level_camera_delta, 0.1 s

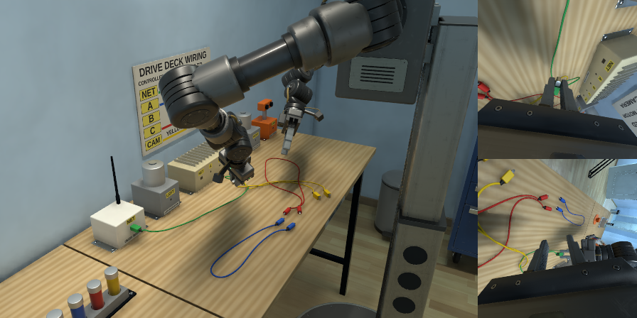R 149 514 1182, -24 69 -68, 5 -69 -72, 36. L -12 588 1108, -2 83 55, -64 -44 63, 12. Base. Camera 681, 0 42 91, 100 0 0

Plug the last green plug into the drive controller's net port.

R474514453500500500500 L532492477515533508488 B500500500
